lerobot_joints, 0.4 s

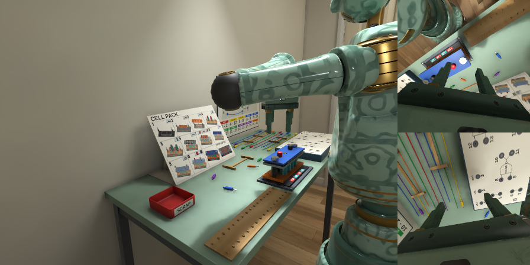R joints 118 72 -122 113 -116 91 -71, 421 -378 157, 0 0 -100, -99 12 0, 92. L joints 88 30 -77 135 134 -127 -83, 306 91 214, 0 -1 -100, 79 62 0, 57. Torso joints 326. Base. Camera 97 857 388, 57 -79 -22, -82 -58 -5
{"right_j1.pos": 117.8, "right_j2.pos": 72.1, "right_j3.pos": -121.7, "right_j4.pos": 112.7, "right_j5.pos": -116.0, "right_j6.pos": 90.9, "right_j7.pos": -71.1, "right_grip.pos": 83, "left_j1.pos": 87.7, "left_j2.pos": 29.8, "left_j3.pos": -76.9, "left_j4.pos": 135.4, "left_j5.pos": 134.4, "left_j6.pos": -126.6, "left_j7.pos": -82.5, "left_grip.pos": 52, "t1.pos": 326.3, "forward.pos": 0.0, "left.pos": 0.0, "turn_left.pos": 0.0}

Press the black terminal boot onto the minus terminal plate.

{"right_j1.pos": 117.8, "right_j2.pos": 72.1, "right_j3.pos": -121.7, "right_j4.pos": 112.8, "right_j5.pos": -116.1, "right_j6.pos": 90.9, "right_j7.pos": -71.1, "right_grip.pos": 83, "left_j1.pos": 89.0, "left_j2.pos": 33.2, "left_j3.pos": -76.3, "left_j4.pos": 136.6, "left_j5.pos": 136.9, "left_j6.pos": -127.0, "left_j7.pos": -84.6, "left_grip.pos": 55, "t1.pos": 326.3, "forward.pos": -0.1, "left.pos": -0.1, "turn_left.pos": 0.0}
